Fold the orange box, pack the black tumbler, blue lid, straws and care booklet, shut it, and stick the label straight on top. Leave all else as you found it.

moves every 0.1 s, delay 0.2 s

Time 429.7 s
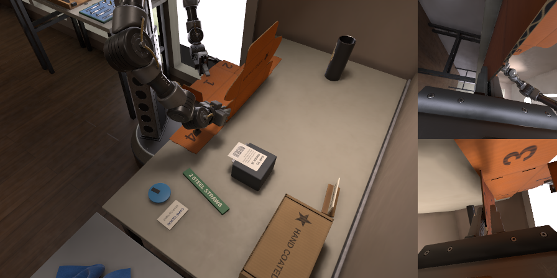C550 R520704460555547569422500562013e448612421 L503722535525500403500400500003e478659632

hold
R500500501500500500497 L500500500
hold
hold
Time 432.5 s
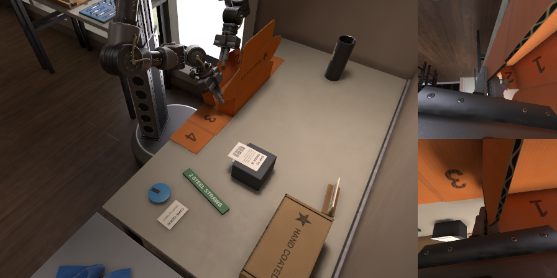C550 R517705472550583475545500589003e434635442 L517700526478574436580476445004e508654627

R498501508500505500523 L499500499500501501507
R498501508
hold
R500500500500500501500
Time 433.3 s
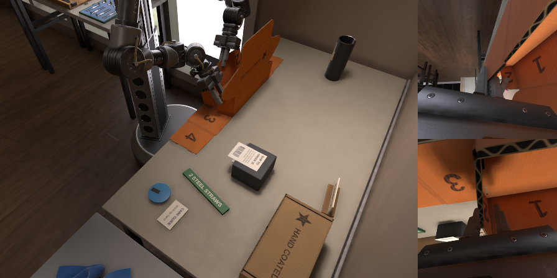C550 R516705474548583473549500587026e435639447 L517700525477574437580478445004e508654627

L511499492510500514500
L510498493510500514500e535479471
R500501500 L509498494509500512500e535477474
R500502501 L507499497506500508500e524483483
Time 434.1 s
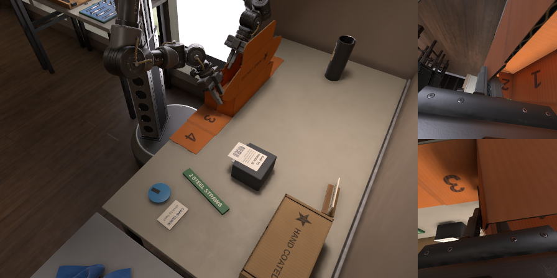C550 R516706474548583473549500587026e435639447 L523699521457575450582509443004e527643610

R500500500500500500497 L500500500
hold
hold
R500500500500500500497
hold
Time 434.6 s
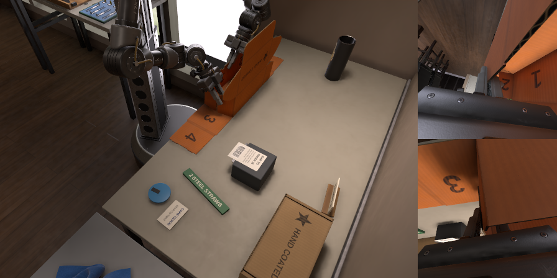C550 R516706474548583473549500587023e435639447 L523699521457575450582509443003e527643610

R500500500500500500497
hold
R500500500500500500497
hold
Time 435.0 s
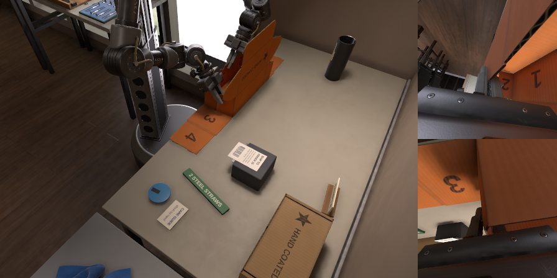C550 R516706474548583473549500587017e435639447 L523699521457575450582509443003e527643610

R500500500500500500497
hold
R500500500500500500497
hold
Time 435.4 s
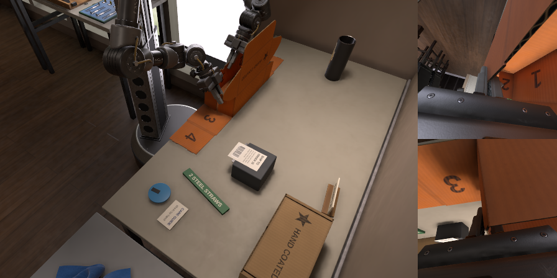C550 R516706474549583473549500587012e435639447 L523699521457575450582509443003e527643610

R500500501500500500497
hold
hold
R499501501501500499500
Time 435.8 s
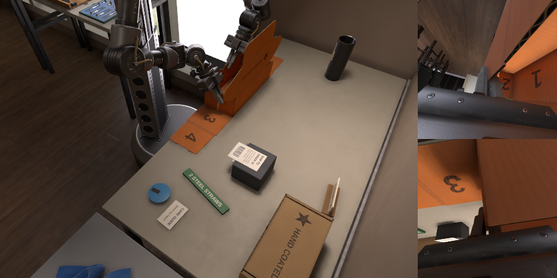C550 R517706474548583472550501587006e435639447 L523699521457575450582509443003e527643610

R499502502501504499500 L501501501500500499500
R498504504501509500507 L500501502e503500506
R499506505501507500500 L499500503499500498500e504500508
R499508505501503501507 L499499502499500498500e503500508
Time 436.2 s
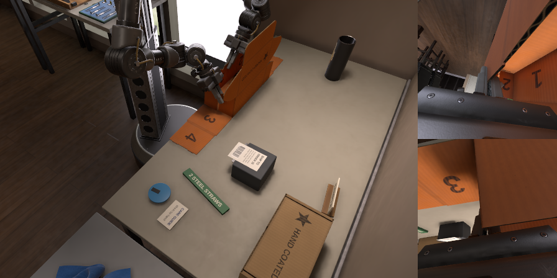C550 R517706474548583470552501586005e436641450 L523699521457575450582509443003e526643610

R499509502 L498499500499500499500e501500504
R499508499 L499499499500500500507
R500507498500500500500 L499499498500500501500
hold
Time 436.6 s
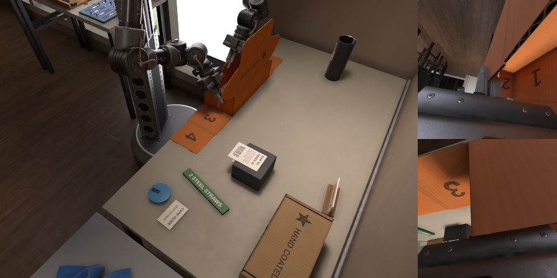C550 R516708476546583468558500581003e436644453 L523699522460576449582505443003e527643613

hold
R500506498
hold
hold
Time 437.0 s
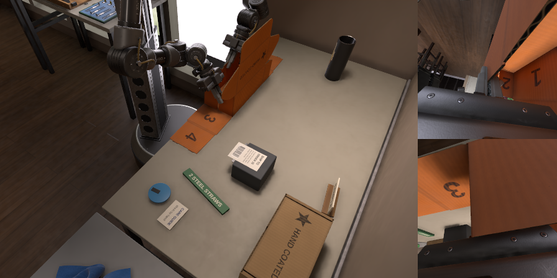C550 R516708476546583468558499582003e436643453 L523699522460576449582505443003e528643613

hold
R500505498499500500509 L498500500499500499509
L497499501498499498500
L496500502497500497500
R500504498 L496500502497500496500
L497500501
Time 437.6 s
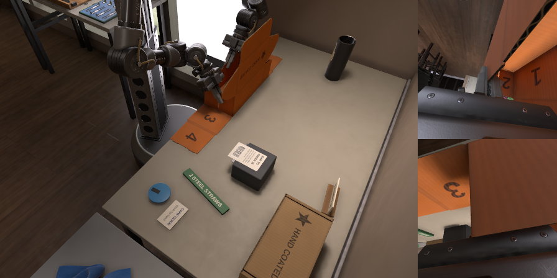C550 R516708476546583469557499582003e436643453 L522699522461576448582503443003e526644614

hold
hold
hold
hold
L499500500499501499490
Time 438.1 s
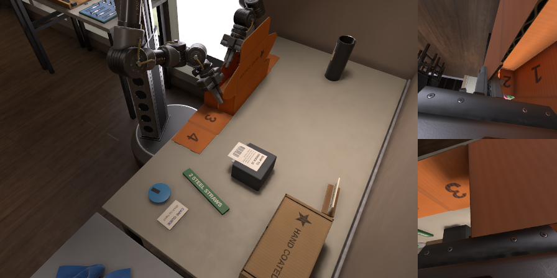C550 R516708476546583469557499582004e436643452 L521699523464576446583499444003e525645617

L498500500498501498500
hold
hold
L499500500
hold
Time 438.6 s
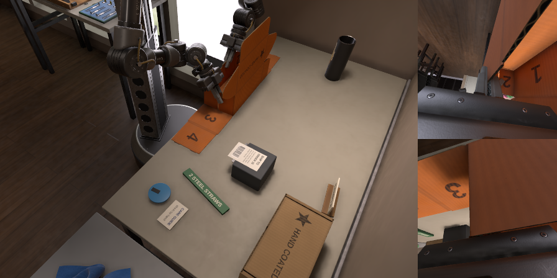C550 R516708476546583469557499582004e436643453 L521699523465576445583498444003e524646618

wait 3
R500501498499501500510
R500498498499500500500
R500496499 L499500500499501499500
R500495499
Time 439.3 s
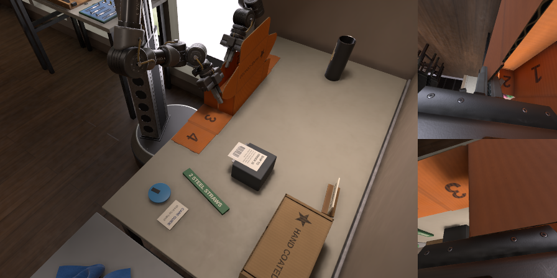C550 R516708476546583469557499582004e436643453 L521699523465576445583498444003e524646618

R499496501
hold
hold
R500500500500500500497
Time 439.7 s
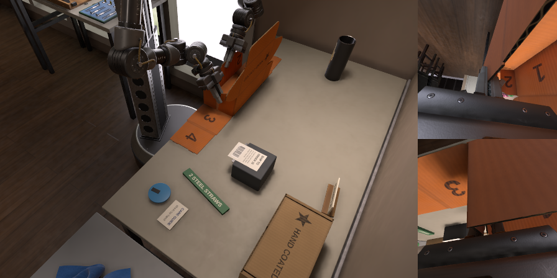C550 R516707476546583468557500582014e436643453 L521699523465575444582496443003e524646619

L500500500
R500500500
R500500500500500500497
hold
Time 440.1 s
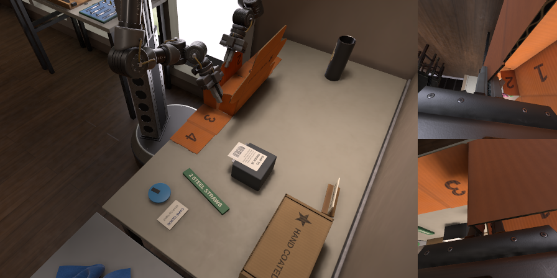C550 R516706476546583468557500582011e436644453 L521699523465575444582496443003e524646619

R500500500500500500497
hold
hold
hold
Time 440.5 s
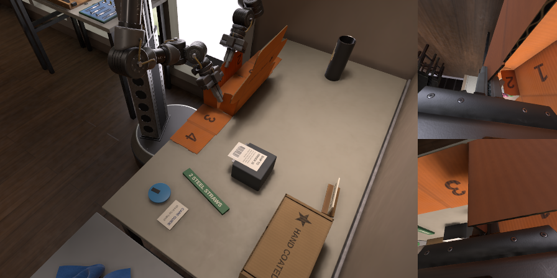C550 R516706476546583468557500582003e436643453 L521699523465575444582496443003e524646619

R500502500
R500504500500500500507
R500506500
R501508500
R501509500
R501510499500500501507
